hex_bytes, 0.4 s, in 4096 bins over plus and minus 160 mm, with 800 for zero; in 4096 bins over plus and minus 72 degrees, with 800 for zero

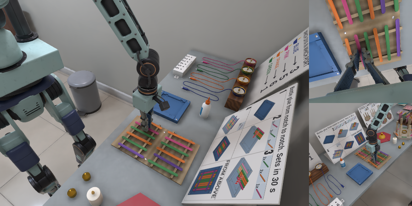R -12 573 469, -1 100 -1, -53 -1 -85, 10. Base. Camera 606, 2 69 72, 100 -3 0

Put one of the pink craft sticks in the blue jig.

8037CA76F800800800F05800800800
